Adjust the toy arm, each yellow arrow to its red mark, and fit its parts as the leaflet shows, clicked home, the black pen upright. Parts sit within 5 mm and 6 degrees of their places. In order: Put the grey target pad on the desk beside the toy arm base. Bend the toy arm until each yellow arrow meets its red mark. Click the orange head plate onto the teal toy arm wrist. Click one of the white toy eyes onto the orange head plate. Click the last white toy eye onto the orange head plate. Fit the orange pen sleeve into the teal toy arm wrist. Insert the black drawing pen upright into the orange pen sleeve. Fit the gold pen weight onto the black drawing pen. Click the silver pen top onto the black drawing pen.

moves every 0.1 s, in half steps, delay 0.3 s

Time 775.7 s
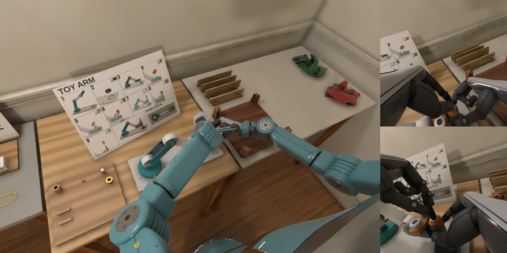C554 R531674365423549460454500589011t515528624i515563625m507545563e625634310 L529660364537590524546505411000t516464624i516443626m507455563e484616268

Lt501490497i502510496
Lt500497499i500503499
Lt500501500i500499500
L498504499t500501500i500499500
Lt500502500i500498500
Lt500502500i500498500
Lt500505500i499493500m500500502
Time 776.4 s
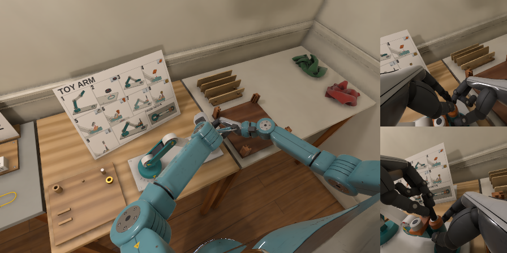C554 R531674365423549460454500589011t515528624i515563625m507545563e624634310 L529660364537590524546505411003t516466625i516442626m507455563e484616267

Lt499510500i499489500m500499504
Lt499510500i499488500m500500505
Lm500502507
hold
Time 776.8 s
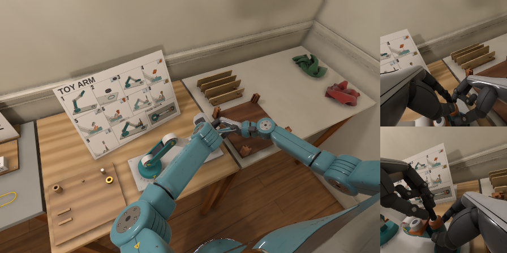C554 R531674365423549460454500589011t515528624i515563625m507545563e625634310 L529661364537590524546505411007t516468625i516439626m507455563e484616267

Li500499500m499500502
Lm499500502
Lm500500502
L500498500m500500502
